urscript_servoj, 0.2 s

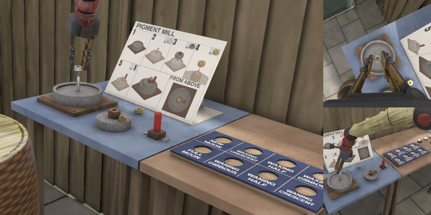R joints -18 27 50 45 20 43 127, 759 298 149, 20 30 -93, 84 -54 0, 27. Torso joints 256. Base. Camera -421 -713 545, 82 47 -33, 52 -85 8
servoj([-0.3055, 0.4681, 0.8781, 0.7823, 0.3476, 0.7477, 2.2211])
rq_move(204)
set_torso([0.256])
set_base([0.000, 0.000, 0.0000])

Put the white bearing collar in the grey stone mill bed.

servoj([-0.3046, 0.4825, 0.8708, 0.7727, 0.3469, 0.7503, 2.2216])
rq_move(255)
set_base([0.000, 0.000, 0.0002])
